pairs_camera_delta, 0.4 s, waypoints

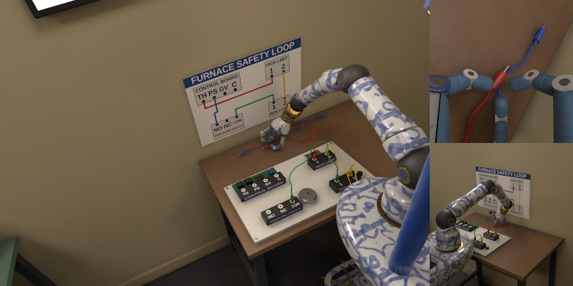R 251 4 1383, -44 73 52, -53 -68 50, 24, tips 0 -20 132, 17 10 132, -18 10 131. Base. Camera 947, -19 -75 -63

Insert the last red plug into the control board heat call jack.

position x=+2 y=+11 z=+14 rotation rx=+0.3 ry=+0.8 rz=+0.7 grip=-10 thumb thumb_x=+0 thumb_y=+5 thumb_z=+1 index index_x=-6 index_y=-3 index_z=+1 middle middle_x=+5 middle_y=-2 middle_z=+1 | base forward=+0 left=+0 turn_left=+0.0
